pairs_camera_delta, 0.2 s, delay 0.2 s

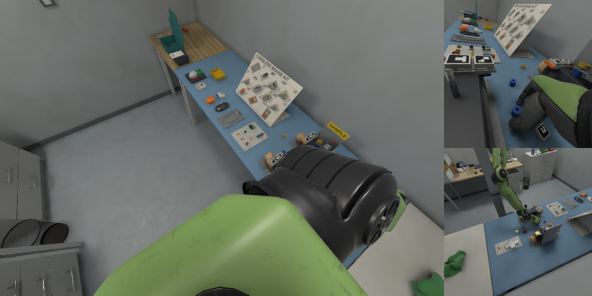R 411 101 880, -29 41 86, 17 -87 47, 20, tips 15 22 124, 15 71 125, 6 44 74, -10 40 66. Base. Camera 838, 0 -48 -88

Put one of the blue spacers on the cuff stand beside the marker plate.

position x=+1 y=-1 z=-1 rotation rx=+0.2 ry=+0.1 rz=+0.0 grip=-13 thumb thumb_x=+0 thumb_y=+7 thumb_z=+0 index index_x=+0 index_y=-7 index_z=+0 middle middle_x=+0 middle_y=+0 middle_z=+1 ring ring_x=+0 ring_y=+0 ring_z=+0 | base forward=+0 left=+0 turn_left=+0.0
